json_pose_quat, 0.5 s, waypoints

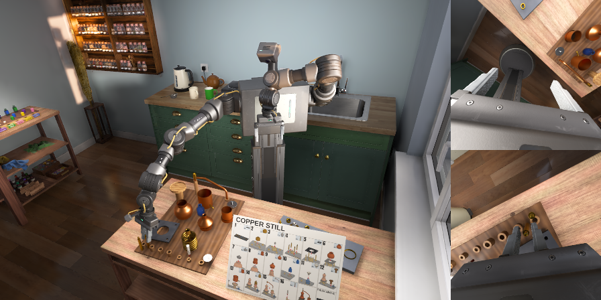R 597 -674 74, 20 -17 -97, -65 -76 0, 24. L 310 -62 386, 0 0 -100, 0 -100 0, 110. Base. Camera 1572 -279 1079, -86 0 -51, 4 100 -7
{"right": {"position": [0.597, -0.674, 0.074], "rotation": [0.046, 0.930, -0.344, 0.122], "gripper": 0.024}, "left": {"position": [0.310, -0.062, 0.386], "rotation": [0.000, -1.000, 0.000, 0.000], "gripper": 0.110}, "base": [0.000, 0.000, 0.000]}

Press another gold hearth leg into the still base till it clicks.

{"right": {"position": [0.597, -0.674, 0.069], "gripper": 0.000}}
